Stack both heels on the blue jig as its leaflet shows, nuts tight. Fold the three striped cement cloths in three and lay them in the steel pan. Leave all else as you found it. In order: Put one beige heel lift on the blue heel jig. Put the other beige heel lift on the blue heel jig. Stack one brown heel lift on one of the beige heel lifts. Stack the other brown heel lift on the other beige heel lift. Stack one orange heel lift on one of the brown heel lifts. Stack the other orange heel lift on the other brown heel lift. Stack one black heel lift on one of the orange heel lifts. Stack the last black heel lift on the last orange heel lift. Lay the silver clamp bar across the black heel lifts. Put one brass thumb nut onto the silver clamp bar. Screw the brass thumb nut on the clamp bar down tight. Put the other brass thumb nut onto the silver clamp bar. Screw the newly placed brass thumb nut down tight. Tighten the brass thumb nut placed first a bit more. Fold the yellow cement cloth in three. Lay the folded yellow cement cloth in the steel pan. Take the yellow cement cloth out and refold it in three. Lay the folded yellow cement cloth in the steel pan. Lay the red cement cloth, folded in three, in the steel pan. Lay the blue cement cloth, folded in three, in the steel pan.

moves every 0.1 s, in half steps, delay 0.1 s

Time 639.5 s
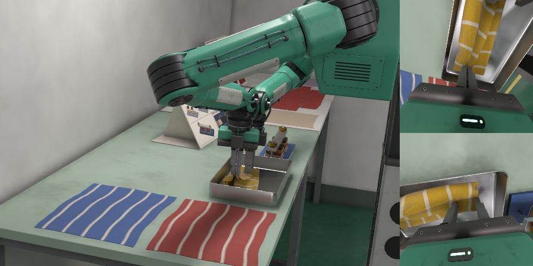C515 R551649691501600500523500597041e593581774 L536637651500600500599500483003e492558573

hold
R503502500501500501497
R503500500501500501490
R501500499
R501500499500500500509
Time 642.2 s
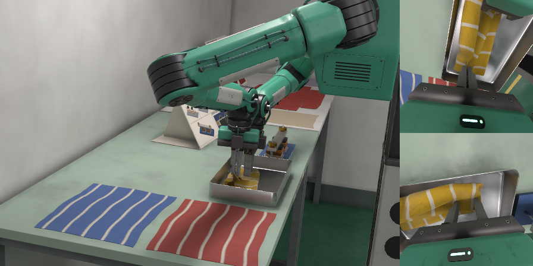C515 R551650688500600500523500597036e592584771 L536637651500600500599500483003e492558573

hold
R501502499500500500496
Re493496502
R503500497500500500494
hold
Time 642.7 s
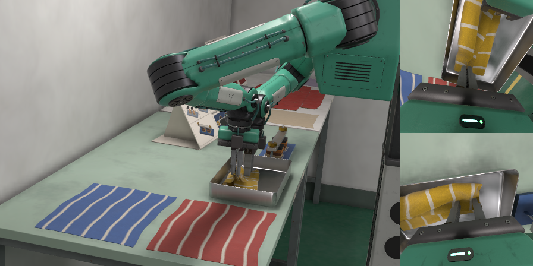C515 R551650688500600501523499597024e591583772 L536637651500600500599500483003e492558573

R501502499500500500497
R501502499500502500494
hold
hold
R500500497500500500493
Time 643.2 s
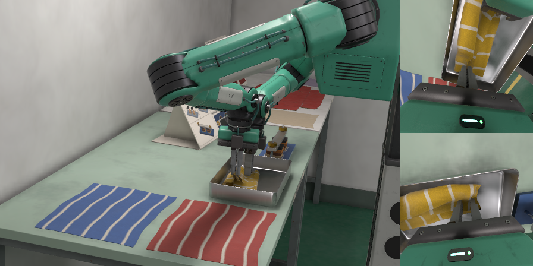C515 R551650688500600501524499597019e591584771 L536637651500600500599500483003e492558573

hold
hold
R501502499500500500495
hold
R503502497500500500495
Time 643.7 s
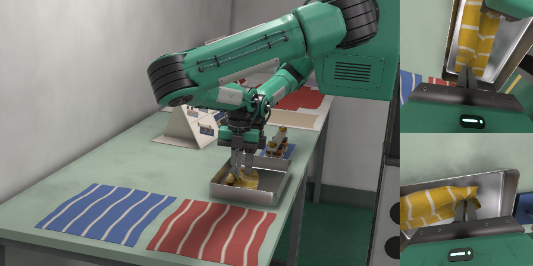C515 R551650688500600501524499597006e591584771 L536637651500600500599500483003e492558573

hold
hold
R501500499
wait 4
R499490499
R494480500
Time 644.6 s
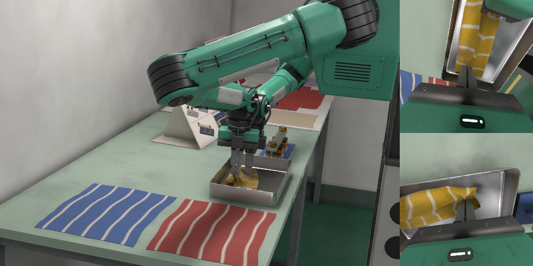C515 R551650688500600501524499597002e591584771 L536637651500600500599500483003e492558573

R492470500
R493466502
R493464502
R492464500
R492466500
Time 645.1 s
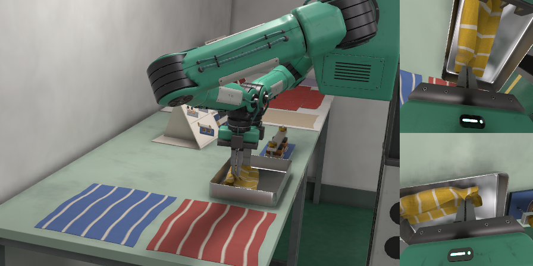C515 R548641689500600501524499597002e588581772 L536637651500600500599500483003e492558573

R496474499
R497484500
hold
hold
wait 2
R500484497 L499484499
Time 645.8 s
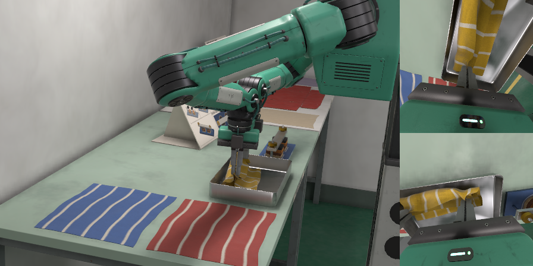C515 R547637689500600501524499597002e587580773 L536637651500600500599500483003e492558573

R496464496 L494464497
R491438495 L490440496
R489422495499498499500 L487422496
R481412493499496499500 L486412495501498499500
R476414494500494500500e452470498 L484412493500494500500
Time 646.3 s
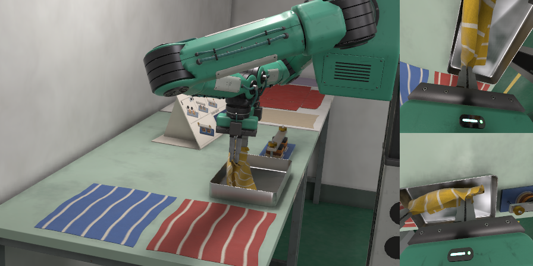C515 R545626688500600500524500597002e583578773 L534626650500600500599500483003e489551572

R469416492500490500500e442462497 L481416491499488499500
R463418493500486500500e432442502 L483420489499486499500
R457420493500482500500e431430503 L483422489500482500500
R456424491500480500500e435424502 L481426491500480500500
R452434490500476500500e442436495 L483434492500476500500
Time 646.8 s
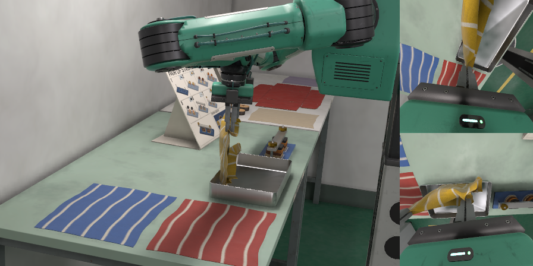C515 R536604687500600500513500599002e567565773 L529604648500600500600500494003e486538567

R447442492500474500500e447434494 L484444491500474500500
R445448489500472500500e452434496 L484450493500472500500
R442452489499470501500e457446487 L483452492499470499500
R443456490499470501500 L483456492499468499500
R442456489499468501500 L484458493500468500500
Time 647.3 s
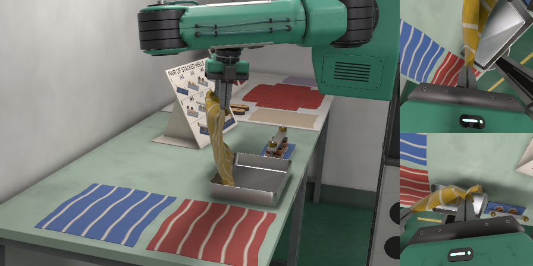C515 R521589685500600500488500599002e553548771 L524589646500600500598500518003e486530562

R444462486500468500500 L484464496500468500500
R442470483500466500500 L484470499500466500500
R441476480500466500500 L483476500500466500500
R443478482500466503500 L482478502500466500500
R443478482500466503500 L483480503500466500500
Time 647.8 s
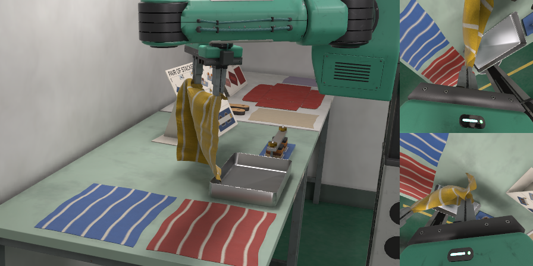C515 R503580681501600500456500590002e542540763 L519579646500600500587499550002e486525559

R443478479499466501500 L483478503500466500500
R444480480499466501500 L483480503500466500500
R444482480500466503500 L483480503500466500500
R446486479501466501500 L482484505500466500500
R450488477501466501500 L479488508500468500500
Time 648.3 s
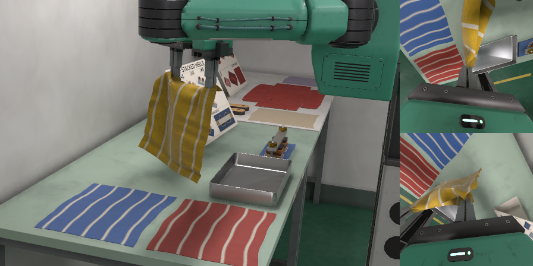C515 R489576676500600500432500574002e536536756 L514575647501600501569499573002e486523558

R453492474499468501500 L478492509500468500500
R454494473499468501500 L478496512500466500500
R454496473499466501500 L478496512499466501500
R454496473500466503500 L478496512499468501500
R455496474500468503500 L478496512500468500500
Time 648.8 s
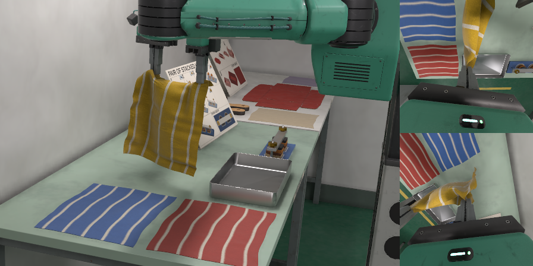C515 R474574669500600500411500546002e527532743 L507573650500600500540500592002e486522560

R457496476500470503500 L479496510500468500500
R466496481500476500500 L485496507501476501500
R478496488500484500500 L492496506501484501500
R493498493499492501500 L497498503
R500498500 L501498501500496500500
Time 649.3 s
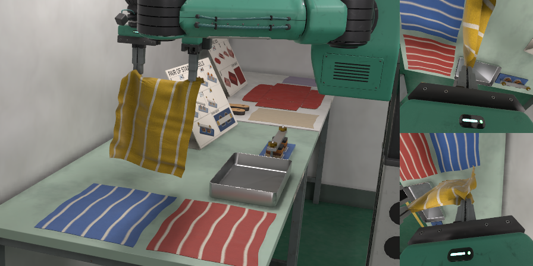C515 R464574664501600500404500527002e524530735 L502572652500600501520499598002e485522561

hold
hold
hold
hold
hold
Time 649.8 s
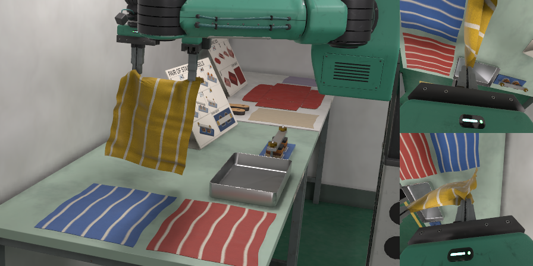C515 R464574664500600500403500526002e524530735 L502572652500600501518499598002e485522561

R504498501
hold
hold
hold
hold
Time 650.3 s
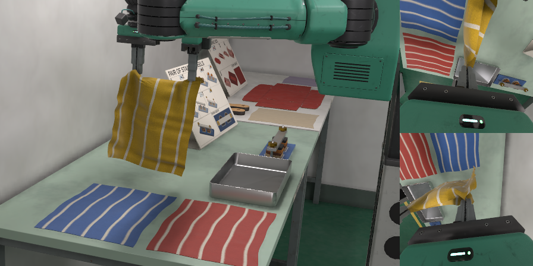C515 R464574664500600500403500526002e524530736 L502572652500600501518499598002e485522561

hold
hold
hold
hold
hold
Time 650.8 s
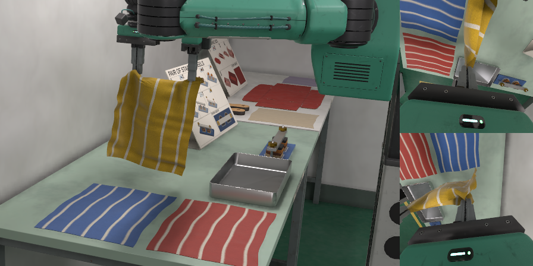C515 R464574664500600500403500526002e524530736 L502572652500600501518499598002e485522561

hold
hold
hold
hold
hold
